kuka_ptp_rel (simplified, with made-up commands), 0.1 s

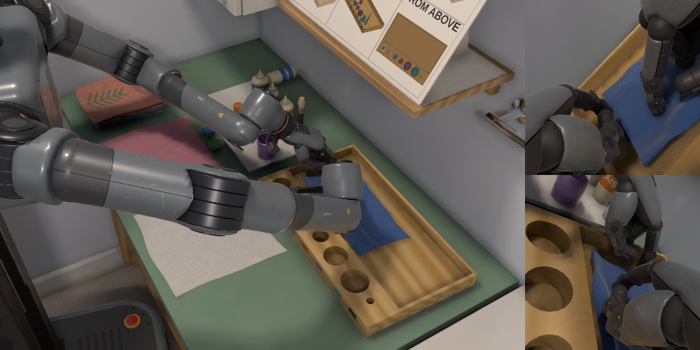R joints 77 44 -112 63 -17 30 98, 641 -89 22, 1 3 -100, 40 92 3, 0, tips 35 77 94, 30 110 120, 6 41 65, -13 38 59. L joints 40 27 -57 86 14 -65 63, 640 41 20, 4 0 -100, -100 5 -4, 0, tips 35 -77 94, 30 -110 120, 6 -40 65, -13 -38 60. Torso joints 643. Camera 261 -930 991, 19 70 -69, 96 -27 -1

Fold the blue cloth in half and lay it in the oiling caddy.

L: PTP_REL {A1 0.10, A2 -0.10, A3 0.01, A4 -0.26, A5 0.06, A6 0.11, A7 -0.06}
